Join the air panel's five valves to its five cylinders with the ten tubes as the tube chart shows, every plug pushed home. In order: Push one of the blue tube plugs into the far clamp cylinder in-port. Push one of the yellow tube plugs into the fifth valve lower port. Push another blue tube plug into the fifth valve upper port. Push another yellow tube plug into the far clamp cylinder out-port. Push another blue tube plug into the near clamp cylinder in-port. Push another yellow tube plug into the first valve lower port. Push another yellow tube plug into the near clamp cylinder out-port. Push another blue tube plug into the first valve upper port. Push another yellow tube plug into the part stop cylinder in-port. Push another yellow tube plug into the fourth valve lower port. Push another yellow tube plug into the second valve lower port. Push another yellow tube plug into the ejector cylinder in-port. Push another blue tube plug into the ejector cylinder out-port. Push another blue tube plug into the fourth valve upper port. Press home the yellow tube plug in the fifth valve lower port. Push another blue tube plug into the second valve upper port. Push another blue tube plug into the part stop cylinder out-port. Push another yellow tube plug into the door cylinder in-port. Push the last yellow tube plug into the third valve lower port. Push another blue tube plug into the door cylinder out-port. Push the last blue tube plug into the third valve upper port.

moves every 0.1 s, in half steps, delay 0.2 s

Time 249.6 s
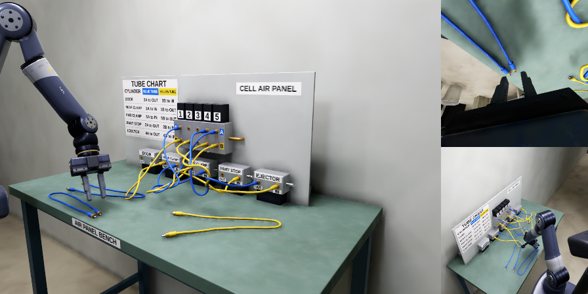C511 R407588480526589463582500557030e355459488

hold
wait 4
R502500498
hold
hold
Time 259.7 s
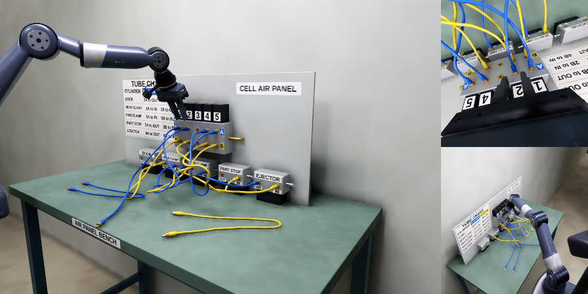C511 R465533545528588537420500560028e369472493

R491474489
R488468485
R486464483
R488464485
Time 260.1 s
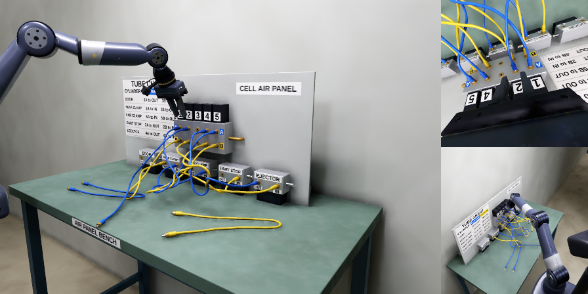C511 R464529543529588537420500560028e368470493

R491472487
R493482491
hold
R498496498
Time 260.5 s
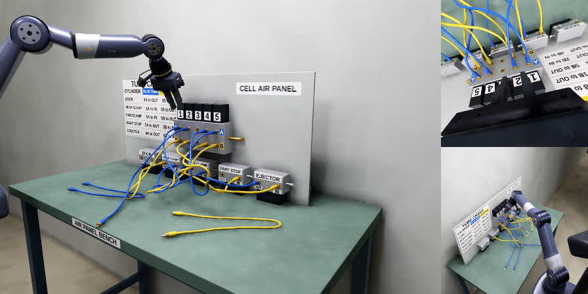C511 R462523541529588537420500560028e365467491

hold
hold
B500497500
B500487500
B500473500
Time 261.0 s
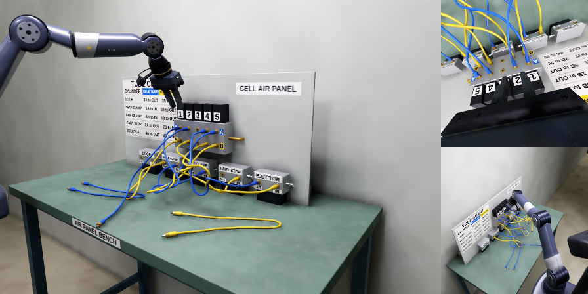C511 R461523540529588537420500560028e365467490

B500459501
B500449501
B500442500
B500440500
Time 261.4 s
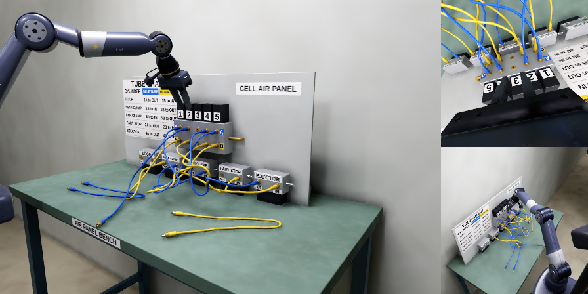C511 R471523533529588537420500560028e373467484

B500442501
B500447501
B500454500
B500465500
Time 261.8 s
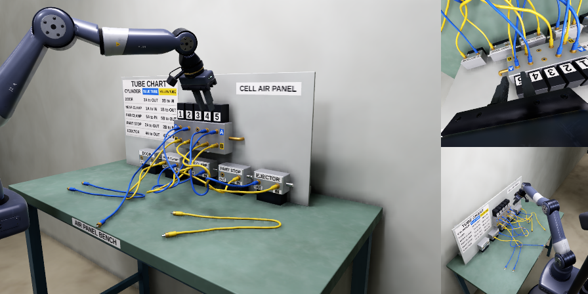C511 R492523517528588538420500560028e393467468

B500479500
hold
hold
hold
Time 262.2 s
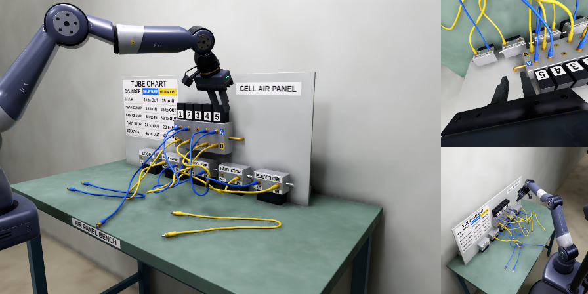C511 R502523509528588538420500560028e405467459

hold
hold
hold
hold
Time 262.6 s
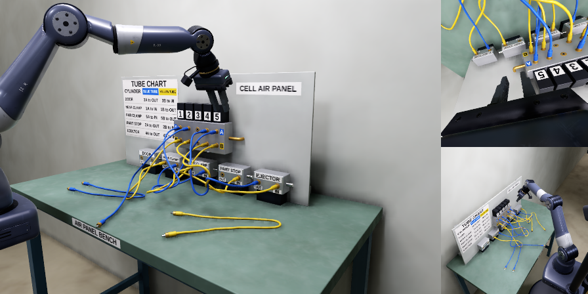C511 R502523509528588538420500560028e405467459

R496492496
R493482493
R488470485500502500500
R482462480500506500500
R473460475500514500500
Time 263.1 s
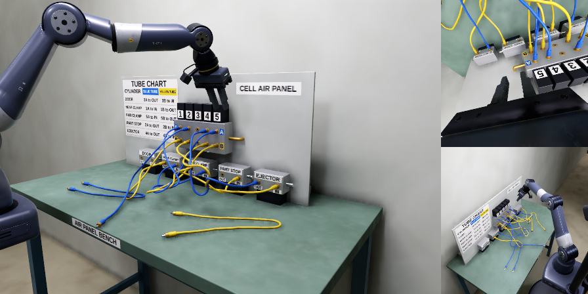C511 R501520508528588537420500560028e404466458

R467470471500526500500
R459486470500540500500
R454504469498548500500
R452518467498554500500
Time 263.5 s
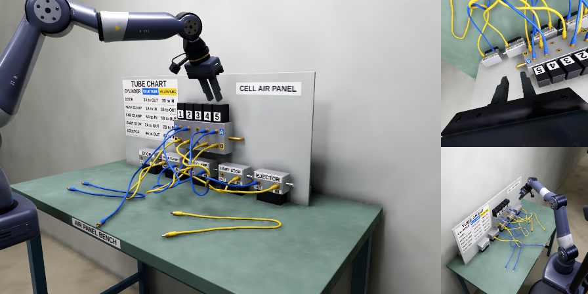C511 R495514503534588533430500571028e397460455

R450526469500556500500
R448530467500558500500
R448534467498558502500
R450536467498558502500
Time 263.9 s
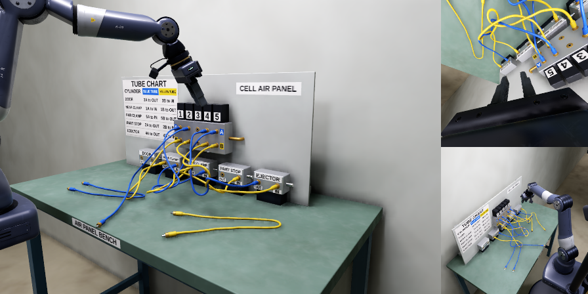C511 R485518496544588517464500593028e384453453

R448536467500558500500
R446538468500558500500
R446540466500560500500
R448540467500558502500
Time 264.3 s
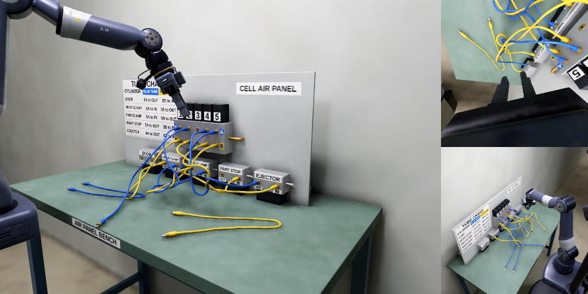C511 R474526489547588497507500600028e376449453

R446540468500558502500
R444542468498558500500
R444544468498558500500
R444544468500558500500
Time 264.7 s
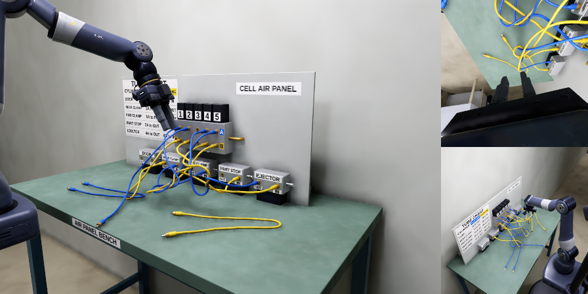C511 R462535483541589478548500588028e373449454

R442544468500558500500
R442544470500558502500
R443546472500558502500
R443548472500558500500
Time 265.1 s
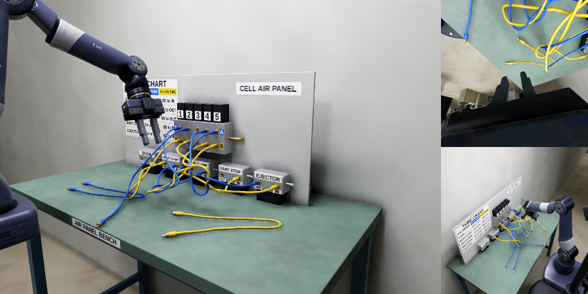C511 R450545476528589463580500559028e374449456

R441548472500558500500
R441550472500556500500
R439554472500554500500
R436562471502544500500
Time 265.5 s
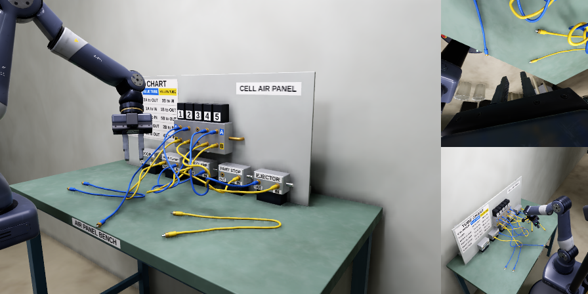C511 R437556470509589455598500520028e377451458

R432572469502534500500
R436580471500522500500
R443584472500512500500
R460576480500506500500
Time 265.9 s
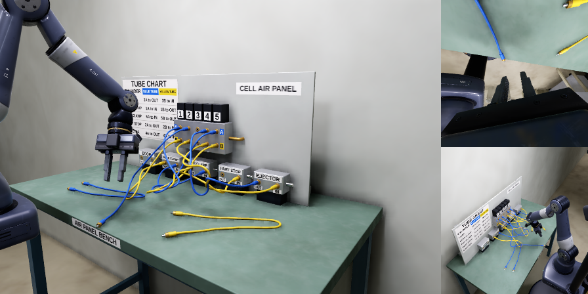C511 R423570464495589455599500489028e380453460

R474564487
R487546493
R496526498
R498512500
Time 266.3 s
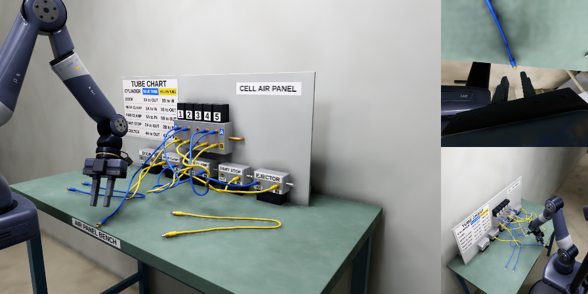C511 R416586460493589455599500485028e388458465

hold
hold
hold
hold
hold
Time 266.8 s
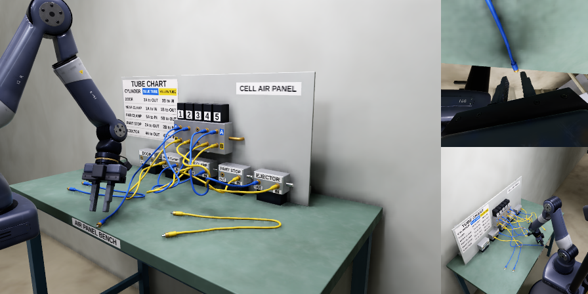C511 R415589460494589455599500485028e390459467

R502500500
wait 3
R502508496500498500500
R503520494
R505530493498498500500
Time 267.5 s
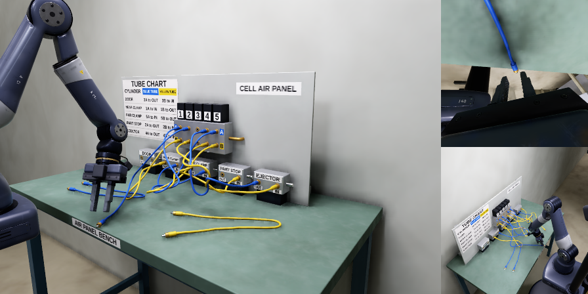C511 R415589460494589455599500485028e390460467

R505534493498498500500
R502532496498498500500
R500522498
R500510500
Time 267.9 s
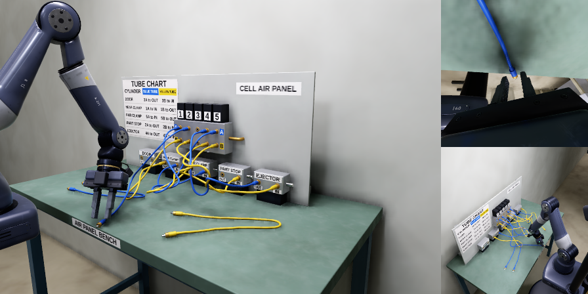C511 R416595459494588454599500487028e395464470

hold
hold
R500502500502500500472
hold
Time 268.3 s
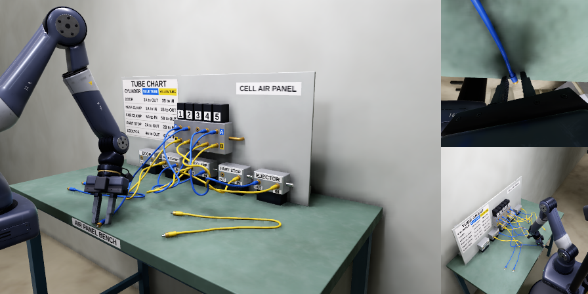C511 R417597459494588453599500487028e397466471

R498502498500500502500
hold
hold
hold
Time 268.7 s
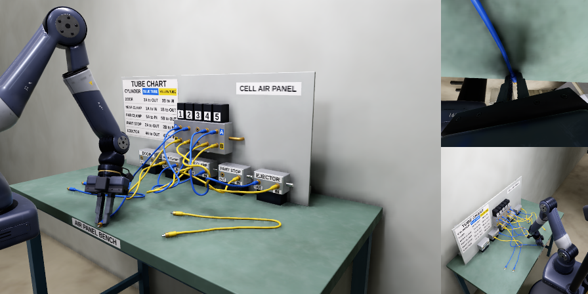C511 R417597459494588453599500488012e397466471

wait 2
R496492498
R496478498
R500454500
R500434498
R500420498
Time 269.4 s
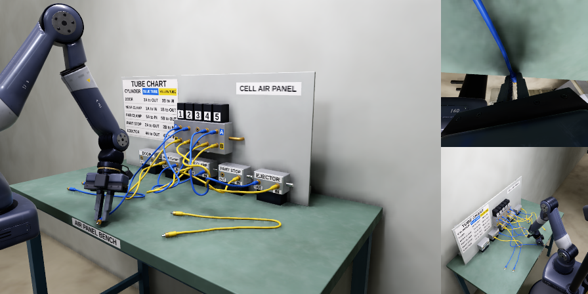C511 R416594459494588453599500488012e396464470

R500408500
R506406501500494498500
R515408504500488498500
R529414509499476494500
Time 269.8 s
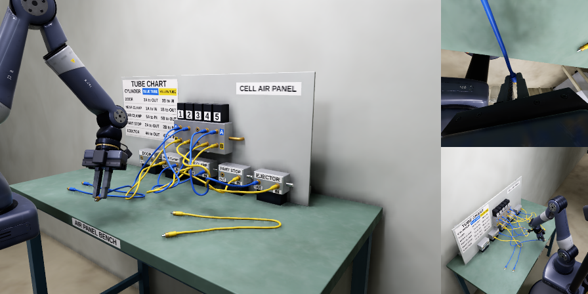C511 R417576459495589454599500488012e383454462

R546422515501462492500
R559438522503448490500
R567450527505440487500
R572462530506438485500
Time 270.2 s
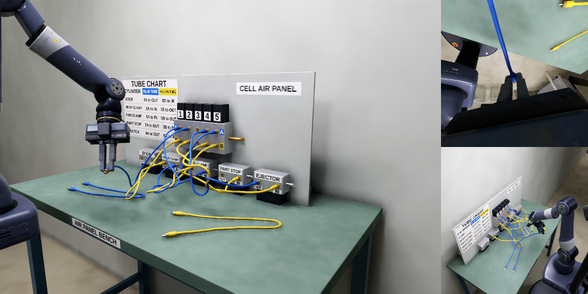C511 R424558462509589455599495510012e370448454

R574472532508436485500
R570480533509438487500
R570484535511436487500
R566486535513436489500
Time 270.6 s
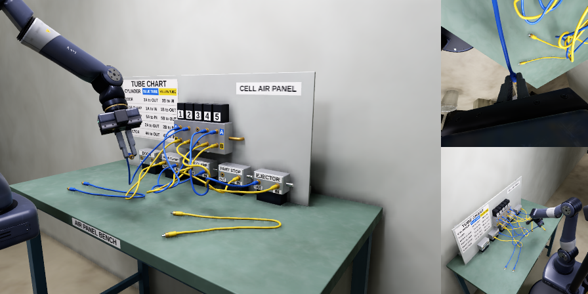C511 R440550469536588470583484554012e364446449

R564488537515438492500
R558492536513442495500
R554494530513448495500
R549494529513450495500
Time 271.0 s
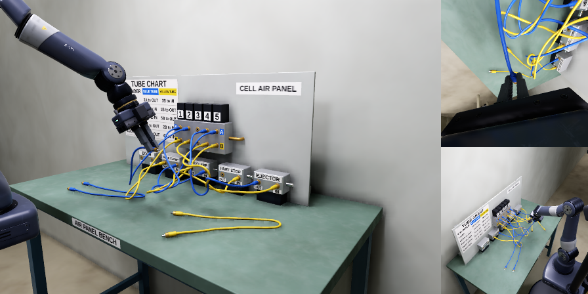C511 R454547476550587498549473583012e364446447

R545496527512452497500
R543496528512452497500
R545498529514450498500
R548498531514446498500
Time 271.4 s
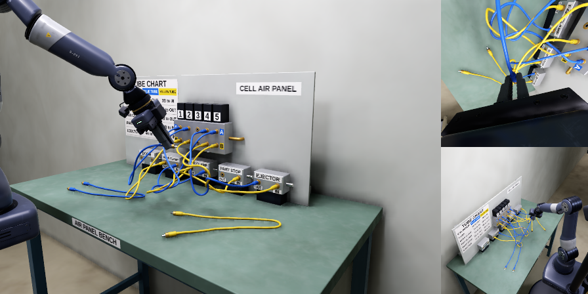C511 R464547483548584524515465592012e370447446

R550498535516442498500
R552500535516440500500
R552502533517438504500
R550504533517438506500
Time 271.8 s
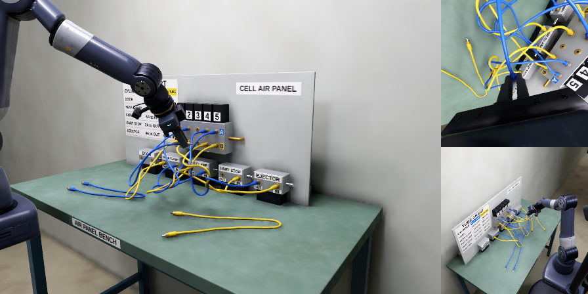C511 R475546489534580550478455587012e384452446

R554510534515440506500
R560520532513448505500
R562534534509460505500
R562550538506472503500
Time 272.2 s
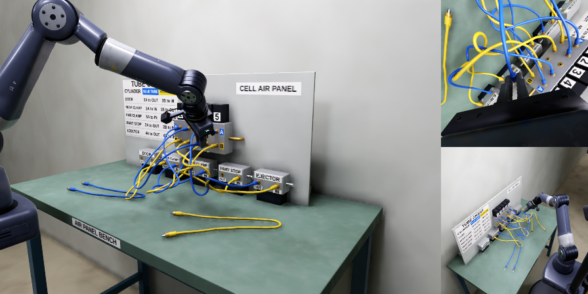C511 R487548496503575566446446564012e407465447

R551566543504484502500
R529578547
R505582550
R485580552
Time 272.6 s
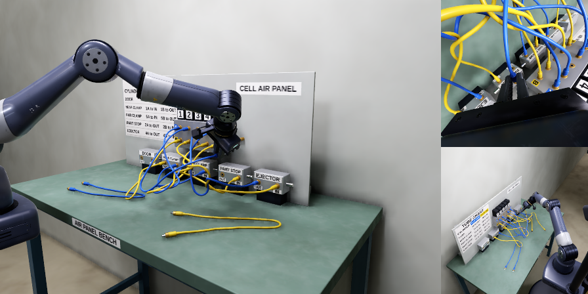C511 R499561505488572568436442550012e426488451

R479570547
R482550540
R485536530
R490520519
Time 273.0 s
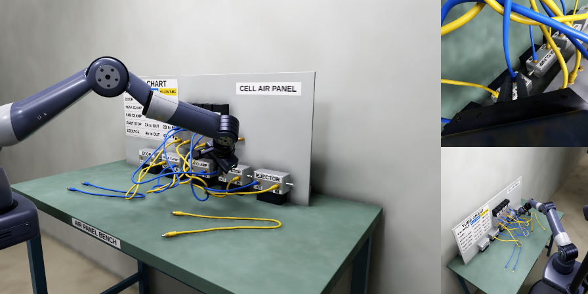C511 R497578515489572569436442551012e429497457

R495510509
R498502502
hold
hold
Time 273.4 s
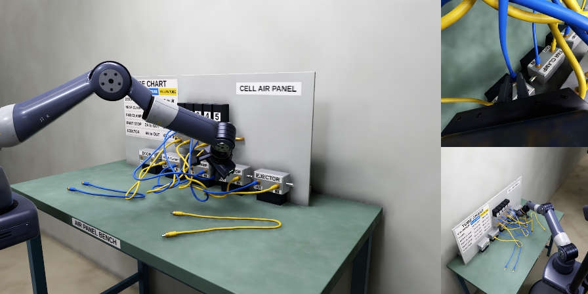C511 R496582519489572569436442551012e430500460

hold
hold
hold
R496496498
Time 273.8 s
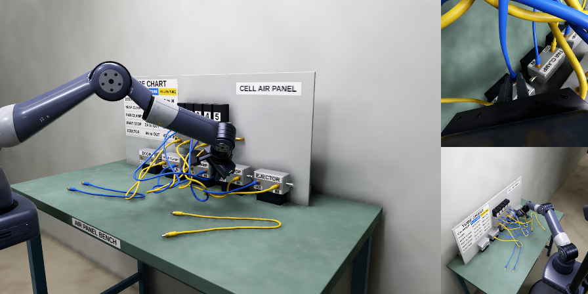C511 R496582519489572569436442551012e430500460

hold
hold
hold
hold
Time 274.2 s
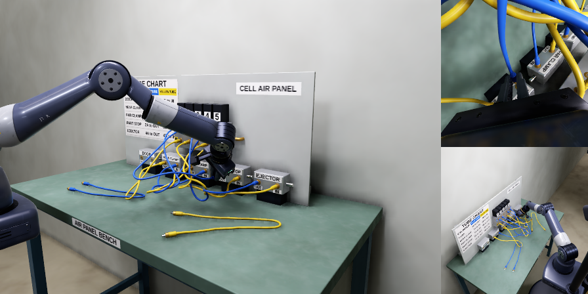C511 R495582519489572569436442551012e429499460

R500500504502498500500
R505500508
R507500513502498498500
R510500515
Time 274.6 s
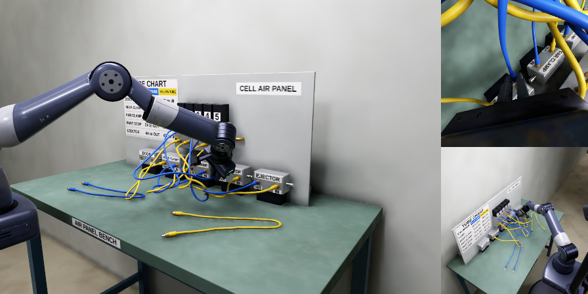C511 R496582520488571569436441550012e430500460

R510502517502500498500
R510500515
R510496515
R512500517
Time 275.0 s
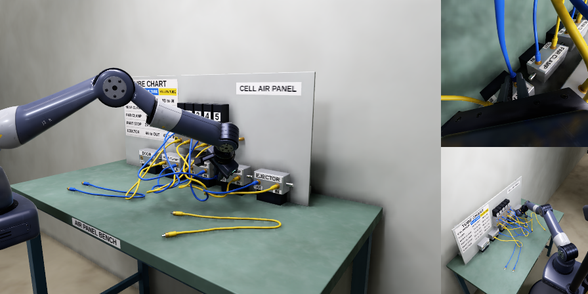C511 R498582523489571570435442549012e431504462

R512500517
R512500517
hold
R507500513
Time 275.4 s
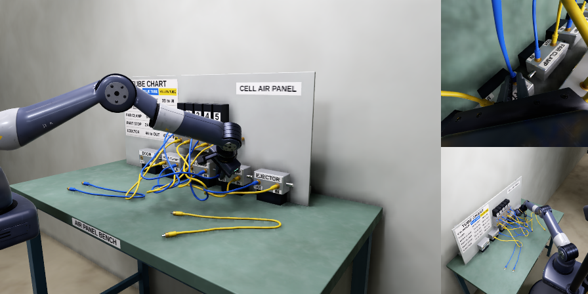C511 R499582525488571569435442549012e432507463

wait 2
R502498504
R496498496
R495498494
hold
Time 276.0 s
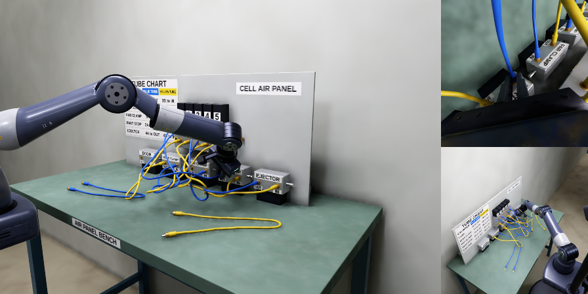C511 R499582525488571569435442549012e432507463

hold
R498498498500500500517
hold
R499490492
R502480482
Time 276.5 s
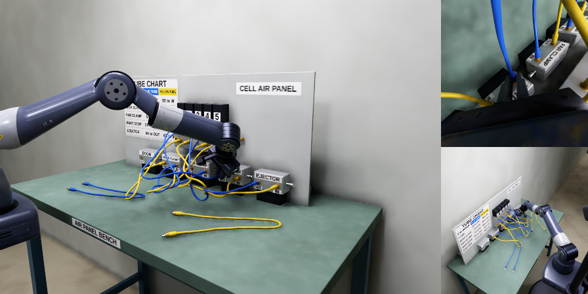C511 R499582525489571570435442549012e431505462

R505466467
R505454457
R503468470
R502476480
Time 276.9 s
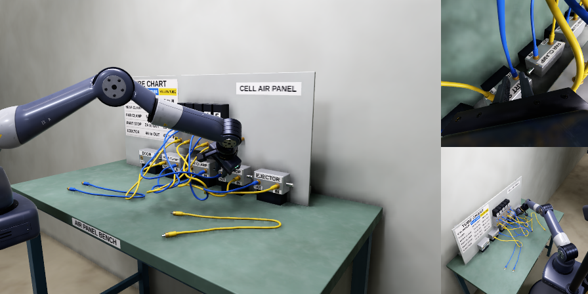C511 R500577520490571570435442549027e431503460

R501488490
hold
hold
hold
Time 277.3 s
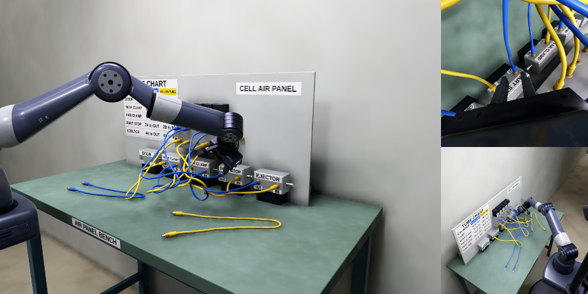C511 R501574517489571570435442549029e430500458

R499490494
R503482488
R510468479
R515458470
R518448462
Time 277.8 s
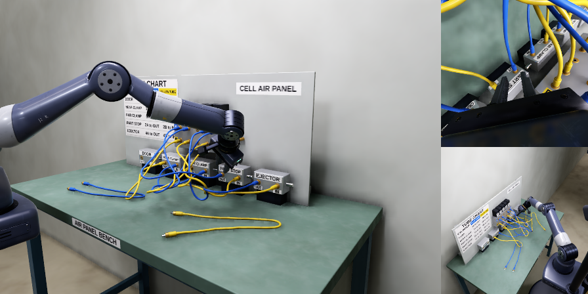C511 R502572515489571570435442549029e430500457

R516446460500504500500
R514450460498516498500
R508460463496528496500
R500472464494540497500
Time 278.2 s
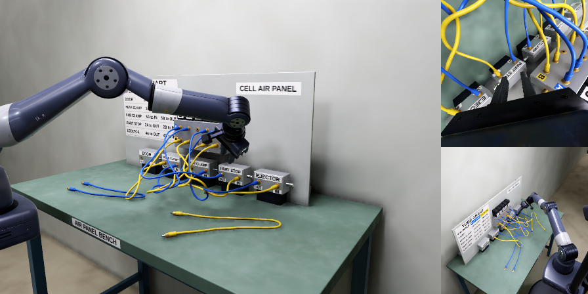C511 R506561507491571570436442551029e430498453

R494484462492552497500
R490492463489560495500
R486496463487564495500
R486502463488564497500
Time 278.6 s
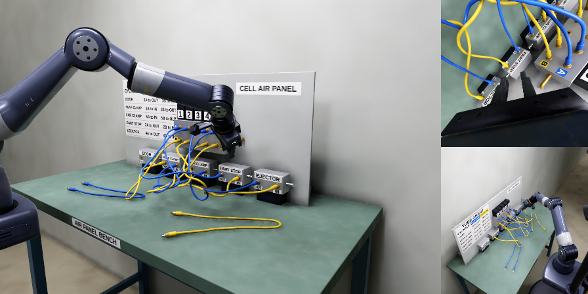C511 R506556499516574565456447572029e421482450

R486504461488564499500
R486506459486562502500
R486506459486562502500
R484504464488560501500
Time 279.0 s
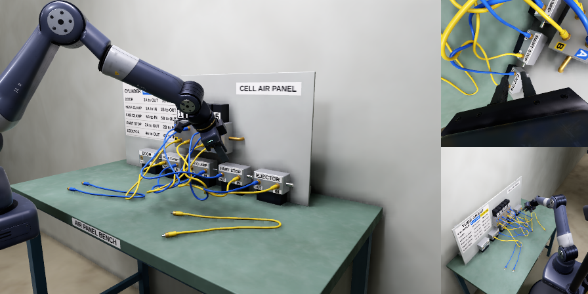C511 R503557491543579543495454589029e408467450

R484504464490556503500
R484504464490556505500
R482504462491558507500
R480504460489562507500
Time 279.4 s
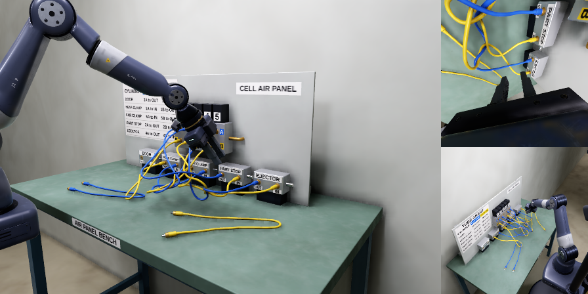C511 R500558483554582516534461586029e401462454

R479504458489564507500
R477504458491564507500
R475504458493566509500
R472504461493566511500
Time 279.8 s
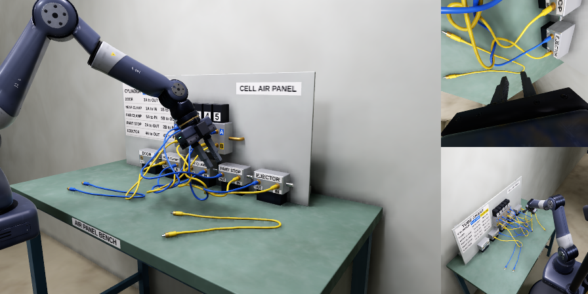C511 R496559475550585485571470564029e400462458

R472504461495566511500
R470504463495566511500
R470506463497564512500
R468506465499564512500
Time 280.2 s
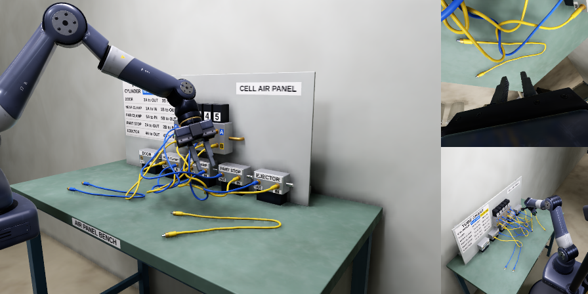C511 R490560466530587462595477523029e403466461

R468506467499564512500
R469508469501566512500
R469510471503564512500
R469512471503562510500
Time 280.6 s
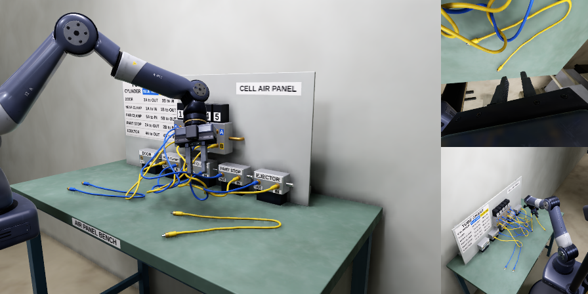C511 R483562459501589454596486475029e410472461

R469514471505564510500
R467518469505562510500
R464528466505556508500
R463544460507546505500
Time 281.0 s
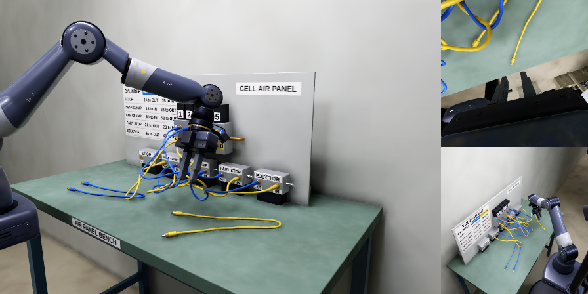C511 R477565453474589464574494433029e416477457

R463564456504532504500
R470574463502516502500
R479576474502508502500
R488560485
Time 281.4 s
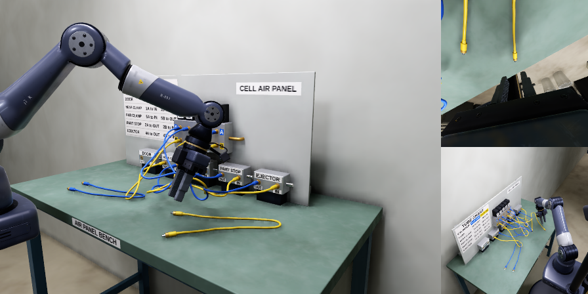C511 R469576444461589476551500414029e420479449

R493540493
R498520498
hold
hold
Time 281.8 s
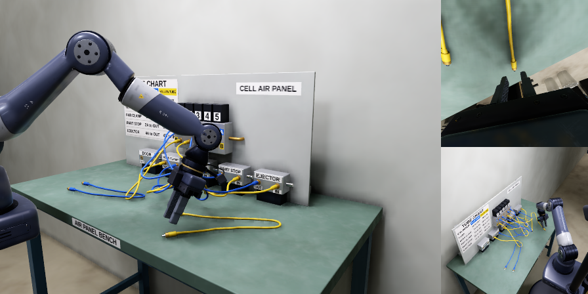C511 R467588442460589478549501413029e423484447

R498498500
hold
hold
R500508498500496500505
R500518496498494500500
